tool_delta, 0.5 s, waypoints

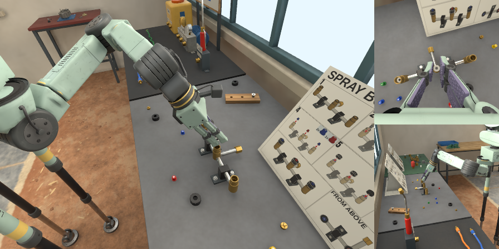R 51 390 370, 52 86 0, 0 0 -100, 14. Base. Camera 1313, -5 68 73, 100 8 0

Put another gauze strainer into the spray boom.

R489500518500500500496 B500500500
